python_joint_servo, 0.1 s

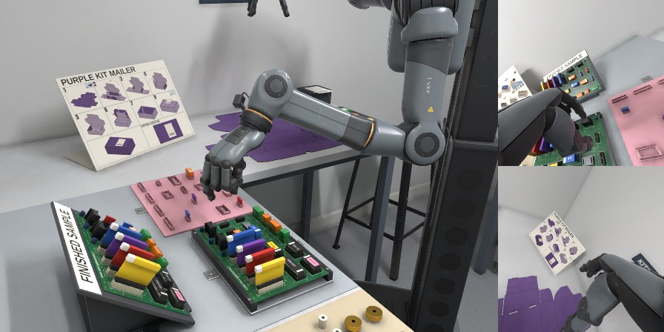R joints 49 74 -17 116 -110 93 -136, 508 -196 1239, 0 0 -100, 100 0 0, 96, tips 17 -13 122, 29 106 123, 6 107 125, -18 107 121. L joints -9 13 19 117 -11 -83 45, 416 519 954, 5 2 -100, -47 -88 -4, 20, tips 17 -22 124, 26 -72 125, 6 -44 75, -13 -41 66. Torso joints 755. Base. Camera 159 1225 1342, 26 -88 -41, -96 -28 0
right.servo_j([0.861, 1.291, -0.305, 2.031, -1.914, 1.625, -2.378])
right.gripper.move(0.096)
right.move_thumb(0.017, -0.013, 0.122)
right.move_index(0.029, 0.106, 0.123)
right.move_middle(0.006, 0.107, 0.125)
right.move_ring(-0.018, 0.107, 0.121)
left.servo_j([-0.155, 0.220, 0.325, 2.040, -0.193, -1.450, 0.782])
left.gripper.move(0.020)
left.move_thumb(0.017, -0.022, 0.124)
left.move_index(0.026, -0.072, 0.125)
left.move_middle(0.006, -0.044, 0.075)
left.move_ring(-0.013, -0.041, 0.066)
torso.move(0.755)
base.move(0.000, 0.000, 0.000)

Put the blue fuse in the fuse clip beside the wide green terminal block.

right.servo_j([0.860, 1.292, -0.304, 2.031, -1.913, 1.625, -2.378])
left.servo_j([-0.077, 0.200, 0.286, 1.960, -0.292, -1.464, 0.882])
left.gripper.move(0.008)
left.move_thumb(0.017, -0.030, 0.124)
left.move_index(0.025, -0.061, 0.125)
left.move_ring(-0.013, -0.041, 0.067)
